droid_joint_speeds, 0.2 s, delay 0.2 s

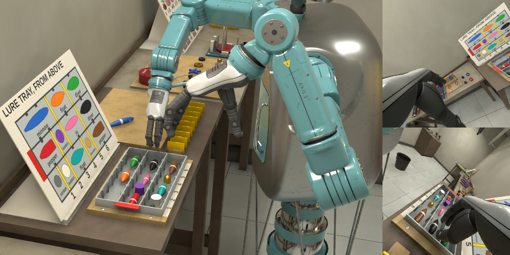R joints 95 43 -107 118 77 -34 -1, 415 -56 79, 2 6 -100, 21 98 6, 19, tips 15 30 125, 21 63 126, 4 65 125. L joints -4 77 75 118 95 -115 18, 309 475 389, 0 0 -100, -100 0 0, 96, tips 15 12 123, 21 -106 124, 4 -106 125. Torso joints 260. Base. Camera 352 1483 900, -2 -89 -45, -100 -1 5

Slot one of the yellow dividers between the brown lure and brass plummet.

[-0.04, 0.40, -0.07, 0.31, -0.07, 0.04, -0.13, 0.85, 0.000, -0.002, 0.004, 0.000, 0.004, 0.004, 0.000, -0.001, 0.005, 0.00, 0.00, 0.00, 0.00, 0.00, 0.00, 0.00, 0.00, 0.000, 0.000, 0.000, 0.000, 0.000, 0.000, 0.000, 0.000, 0.000, 0.000, 0.000, 0.000, 0.00]
